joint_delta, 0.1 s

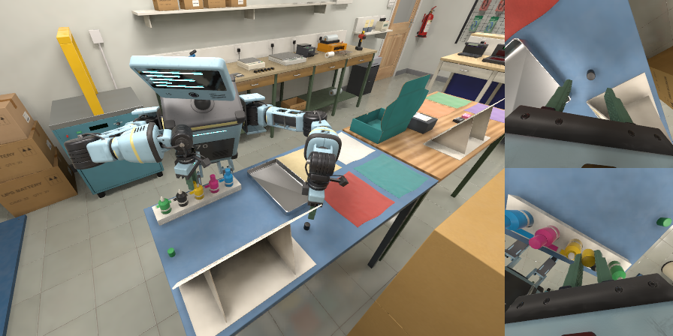R joints 139 32 -88 117 108 -93 26, 409 -101 145, 0 0 -100, 86 -50 0, 22. L joints 133 38 -96 69 -82 94 -88, 629 298 108, 0 0 -100, 87 -49 0, 60. Torso joints 345. Base. Camera 1089 -61 740, -75 22 -63, 29 96 -1

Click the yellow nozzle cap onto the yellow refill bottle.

R507490502552516519559478 L496499498499499497499500 T503 B500500500
